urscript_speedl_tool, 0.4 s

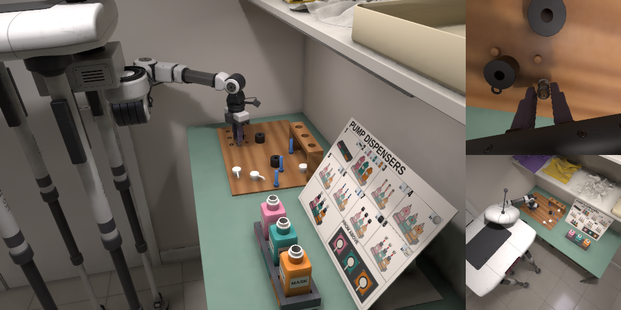R -22 657 1224, -1 100 0, 52 0 -85, 21. Base. Camera 703, -3 52 86, 100 6 0

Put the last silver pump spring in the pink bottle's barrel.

speedl(in_tool([-0.003, 0.008, -0.027, 0.00, 0.00, 0.00]), a=5)
rq_move(233)
set_base([0.000, 0.000, 0.000])
